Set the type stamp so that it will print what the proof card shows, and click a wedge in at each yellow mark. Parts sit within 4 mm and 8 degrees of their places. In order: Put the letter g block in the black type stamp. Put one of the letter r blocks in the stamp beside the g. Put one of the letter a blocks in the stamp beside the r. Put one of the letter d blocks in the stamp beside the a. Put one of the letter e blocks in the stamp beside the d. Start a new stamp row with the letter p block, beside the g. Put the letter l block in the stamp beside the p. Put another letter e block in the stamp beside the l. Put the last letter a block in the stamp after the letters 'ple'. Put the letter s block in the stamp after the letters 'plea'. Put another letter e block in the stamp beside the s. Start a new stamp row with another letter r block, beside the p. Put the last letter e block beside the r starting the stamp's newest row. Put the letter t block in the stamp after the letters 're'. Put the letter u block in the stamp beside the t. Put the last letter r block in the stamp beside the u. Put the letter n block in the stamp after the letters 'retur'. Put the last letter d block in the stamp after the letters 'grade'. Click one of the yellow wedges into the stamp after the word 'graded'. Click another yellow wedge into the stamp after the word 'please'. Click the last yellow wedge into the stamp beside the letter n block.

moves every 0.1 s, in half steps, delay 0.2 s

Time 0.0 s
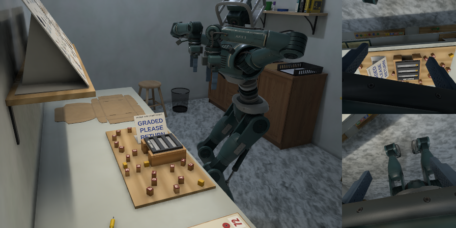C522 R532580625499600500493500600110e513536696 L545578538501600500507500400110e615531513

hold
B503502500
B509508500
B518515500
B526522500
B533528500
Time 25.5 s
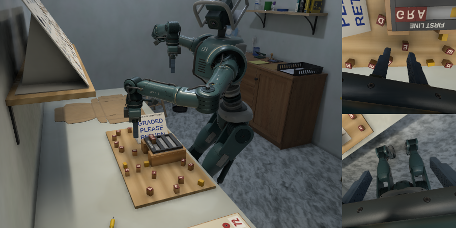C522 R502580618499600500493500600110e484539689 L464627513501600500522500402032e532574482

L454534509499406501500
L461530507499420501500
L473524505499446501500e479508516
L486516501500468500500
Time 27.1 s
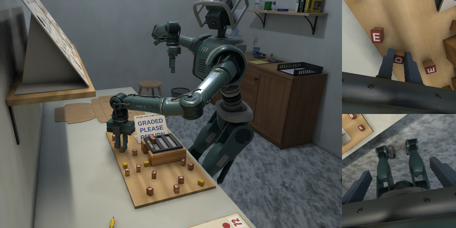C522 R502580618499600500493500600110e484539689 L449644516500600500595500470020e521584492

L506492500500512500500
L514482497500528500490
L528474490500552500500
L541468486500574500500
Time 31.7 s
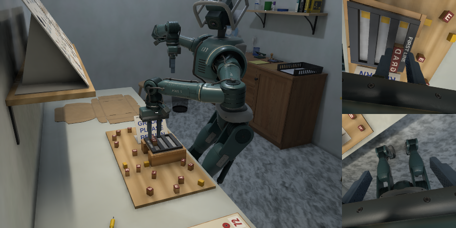C522 R502580618499600500493500600110e484540689 L485624506500600500408500461027e554566475

L412522539500436500500
L400532546500426500500
L396536548499424501500
L400538546499426501500
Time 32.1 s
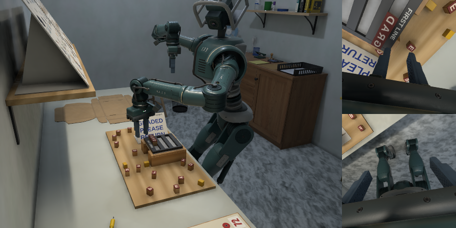C522 R502580618499600500493500600110e484540689 L469627513501600500430501429032e539571479

L405540543499430501500
L423538533499446501500
L450532522500464503500
L474522511500480503500
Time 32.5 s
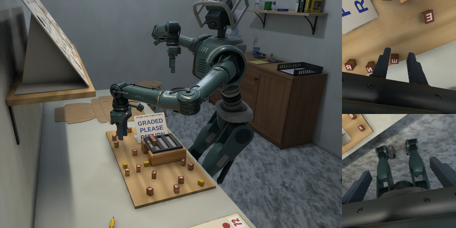C522 R502580618499600500493500600110e484540689 L448635523501600500476500403032e518580492

L490510502501492501500
L497502500500498500500
hold
hold
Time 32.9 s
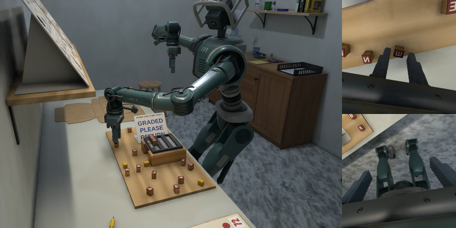C522 R502580618499600500493500600110e484540689 L442639525500600500490500401032e512582498

L501518499
L501536499
L500530500
L500512500500500500480
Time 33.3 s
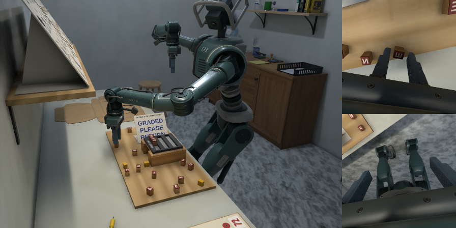C522 R502580618499600500493500600110e484540689 L443641525500600500489500401032e512583498

hold
L500500500
hold
L501498499500502500500
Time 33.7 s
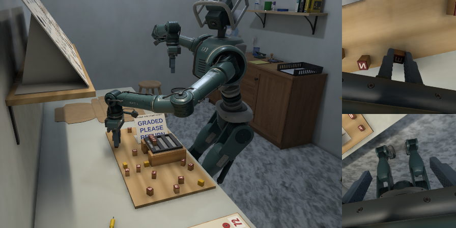C522 R502580618499600500493500600110e484540689 L443644525500600500489500401020e512584499

L508488494500506500500
L519474488500514500490
L539464479500528500500e535476462
L558456470500540500500
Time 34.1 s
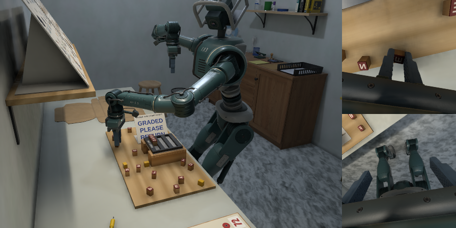C522 R502580618499600500493500600110e484540689 L444642525500600500486500401019e513584498

L572450461500548500500
L578446458501554499500
L578448458501554499500
L579448456500554497500
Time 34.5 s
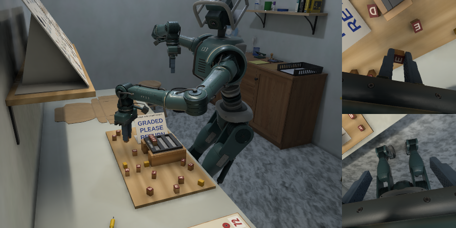C522 R502580618499600500493500600110e484539689 L457632517499600500456499410019e524578488

L579454456499556499500
L578460458500554500500
L574470459501550499500
L564480464500546497500
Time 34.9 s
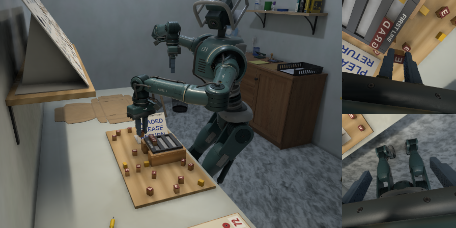C522 R502580618499600500493500600110e484539689 L474621508499600500423499436019e541570478

L546496474499534499500
L526510486500520500500
L514524494
L503536497
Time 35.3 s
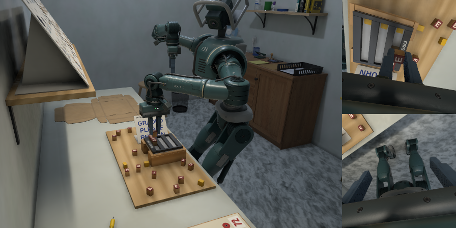C522 R502580618499600500493500600110e484539689 L487618501500600500408500462019e556564475

L499540499
L500534500500500500500
L500522500
hold
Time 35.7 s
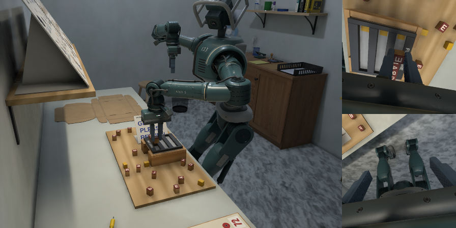C522 R502580618499600500493500600110e484539689 L488626501500600500407500464019e558564475

hold
hold
L499500504
L497502506
L499506504
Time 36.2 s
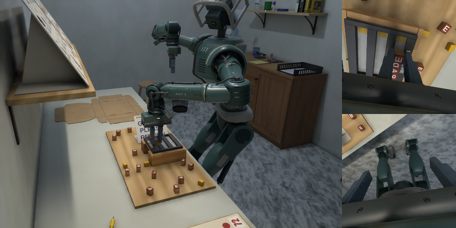C522 R502580618499600500493500600110e484539689 L488628501500600500407500464019e558564475

L499510501
L499512501
L499512501
L500510503
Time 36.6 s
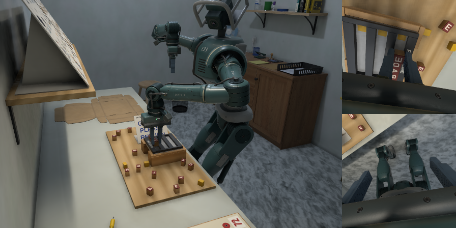C522 R502580618499600500493500600110e484539689 L487629502500600500407500464019e557565475

L500506503
L499504501
hold
hold
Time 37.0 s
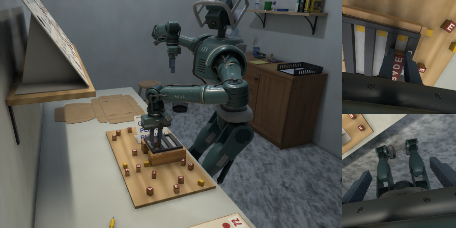C522 R502580618499600500493500600110e484539689 L487631502500600500407500464019e557565475

L499502501500500500510
L500502500500500500508
L500500500
hold
L500496500
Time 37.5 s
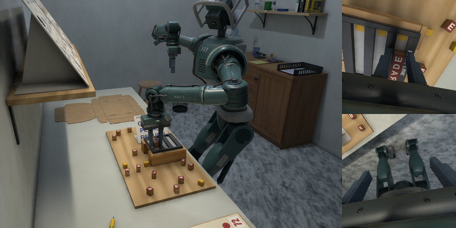C522 R502580618499600500493500600110e484539689 L487631502500600500407500464027e556566475

L500478500
L500456497500498500500
L500436489500488500500
L499428475500472500505
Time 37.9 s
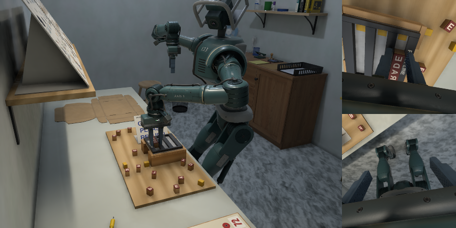C522 R502580618499600500493500600110e484539689 L487629502500600500407500464027e557565475

L498446449500448500500
L496472425500426500500
L497500410501410499500
L495518403500400500500
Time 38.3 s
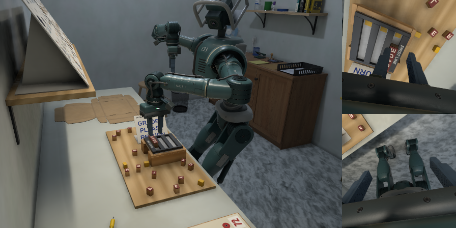C522 R502580618499600500493500600110e484539689 L487616496500600500417500444032e559562474

L495534400500396500500
L495544400500396500500
L495552400500396500500
L494556401497400500500
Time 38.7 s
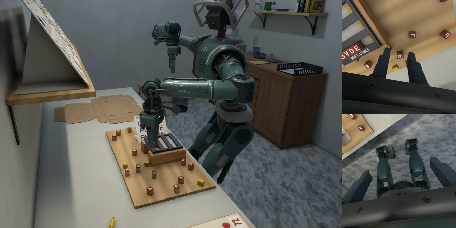C522 R502580618499600500493500600110e484539689 L486619475500600501476501403032e561562474

L495558405497406500500
L496556419499416501500e465516503
L498548441499438501500
L496536463499462501500
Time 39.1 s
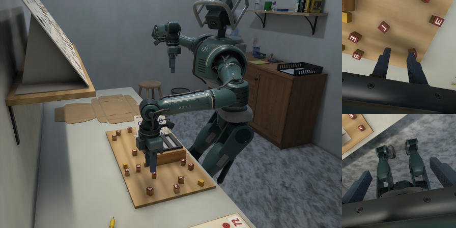C522 R502580618499600500493500600110e484539689 L485630453500600501550500413032e556566475

R500500500 L499520486499484499500
L500506497
L500500500
hold
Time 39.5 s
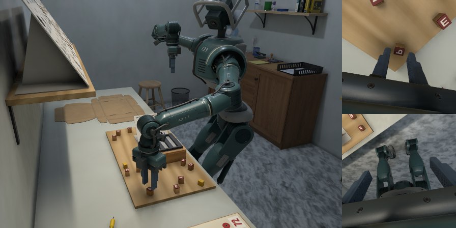C522 R502580618499600500493500600110e484540689 L484639444500600500576500435032e551568476

L500504500
L500520500500500500500
L499536501
L499528501
